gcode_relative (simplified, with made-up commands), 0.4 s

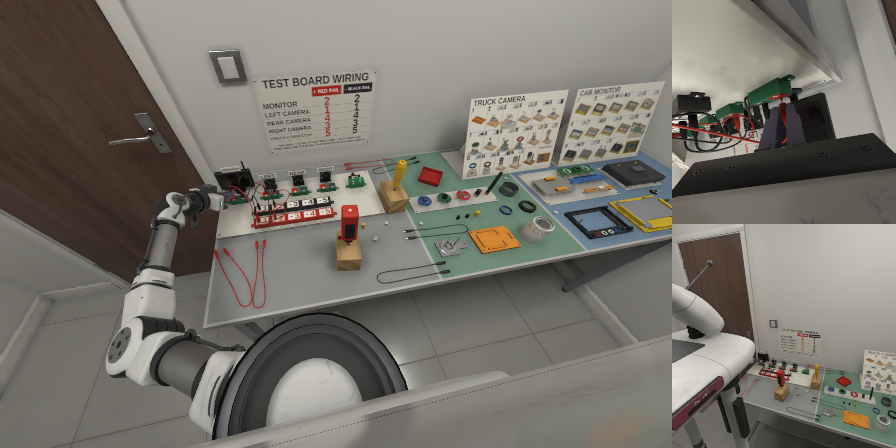R 904 248 60, 71 -41 -57, 50 86 1, 8. Base. Head -11 52. Camera 243 -15 655, 60 -12 -79, -20 -98 0

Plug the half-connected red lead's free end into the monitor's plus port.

G91 G1 X0.0 Y0.3 Z-3.7 A0.0 B0.0 C0.0 S0.1
